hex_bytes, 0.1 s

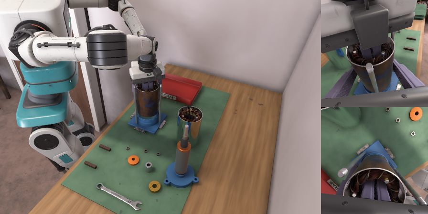R -39 625 756, 0 100 0, -95 0 -32, 3. L -39 612 757, 6 57 -82, -100 -1 -8, 91. Base. Camera 737, 2 65 76, 100 -2 0

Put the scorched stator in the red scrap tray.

8028037C1800800800E3F8327FB7DA8008008005EA800800800
